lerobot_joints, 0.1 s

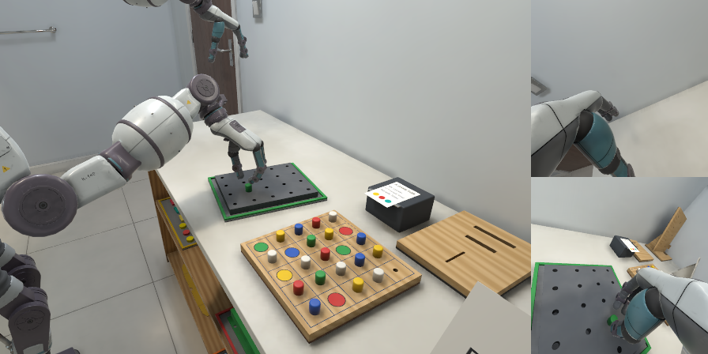R joints 27 21 -11 99 -12 -100 70, 661 -385 77, 0 1 -100, 41 -91 -1, 22, tips 21 37 154, 34 79 155, 9 79 155. L joints 102 22 -95 77 59 -65 63, 879 -2 341, 0 0 -100, -100 0 0, 119, tips 22 14 152, 30 -130 154, 6 -130 154. Torso joints 548. Camera 174 -1078 512, 55 69 -47, 77 -64 -3
{"right_j1.pos": 27.3, "right_j2.pos": 21.2, "right_j3.pos": -10.5, "right_j4.pos": 99.3, "right_j5.pos": -11.9, "right_j6.pos": -99.9, "right_j7.pos": 70.1, "right_grip.pos": 18, "right_thumb_x.pos": 21.2, "right_thumb_y.pos": 36.8, "right_thumb_z.pos": 153.7, "right_index_x.pos": 33.6, "right_index_y.pos": 79.1, "right_index_z.pos": 154.5, "right_middle_x.pos": 8.8, "right_middle_y.pos": 78.8, "right_middle_z.pos": 154.6, "left_j1.pos": 101.8, "left_j2.pos": 21.9, "left_j3.pos": -95.2, "left_j4.pos": 76.5, "left_j5.pos": 58.8, "left_j6.pos": -65.5, "left_j7.pos": 63.2, "left_grip.pos": 100, "left_thumb_x.pos": 21.5, "left_thumb_y.pos": 13.5, "left_thumb_z.pos": 151.9, "left_index_x.pos": 29.9, "left_index_y.pos": -129.7, "left_index_z.pos": 153.6, "left_middle_x.pos": 5.8, "left_middle_y.pos": -130.2, "left_middle_z.pos": 154.5, "t1.pos": 548.0}

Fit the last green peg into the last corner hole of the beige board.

{"right_j1.pos": 26.9, "right_j2.pos": 21.0, "right_j3.pos": -10.6, "right_j4.pos": 98.5, "right_j5.pos": -12.1, "right_j6.pos": -98.9, "right_j7.pos": 70.5, "right_grip.pos": 18, "right_thumb_x.pos": 21.3, "right_thumb_y.pos": 36.8, "right_thumb_z.pos": 153.7, "right_index_x.pos": 33.6, "right_index_y.pos": 79.0, "right_index_z.pos": 154.6, "right_middle_x.pos": 8.8, "right_middle_y.pos": 78.7, "right_middle_z.pos": 154.7, "left_j1.pos": 101.8, "left_j2.pos": 21.9, "left_j3.pos": -95.2, "left_j4.pos": 76.5, "left_j5.pos": 58.8, "left_j6.pos": -65.5, "left_j7.pos": 63.2, "left_grip.pos": 100, "left_thumb_x.pos": 21.5, "left_thumb_y.pos": 13.5, "left_thumb_z.pos": 151.9, "left_index_x.pos": 29.9, "left_index_y.pos": -129.7, "left_index_z.pos": 153.6, "left_middle_x.pos": 5.8, "left_middle_y.pos": -130.2, "left_middle_z.pos": 154.5, "t1.pos": 548.0}
